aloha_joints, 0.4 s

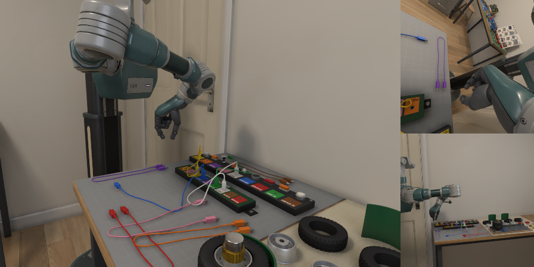R joints 96 34 -107 118 -57 91 46, 304 -66 105, -10 17 -98, -87 -49 0, 7, tips 15 31 125, 15 63 125, 7 43 74, -10 40 66, -21 39 59. Torso joints 637. Base. Camera 810 -708 293, -50 84 -21, 86 52 3
[1.676, 0.593, -1.870, 2.066, -0.988, 1.589, 0.809, 0.07, 0.015, 0.031, 0.125, 0.015, 0.063, 0.125, 0.007, 0.043, 0.074, -0.010, 0.040, 0.066, -0.021, 0.039, 0.059, 0.637, 0.000, 0.000, 0.000]

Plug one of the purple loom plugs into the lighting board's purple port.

[1.596, 0.844, -1.815, 2.113, -0.943, 1.477, 0.773, 0.07, 0.015, 0.031, 0.125, 0.015, 0.062, 0.125, 0.006, 0.043, 0.074, -0.010, 0.040, 0.066, -0.022, 0.039, 0.059, 0.639, 0.000, 0.000, 0.000]
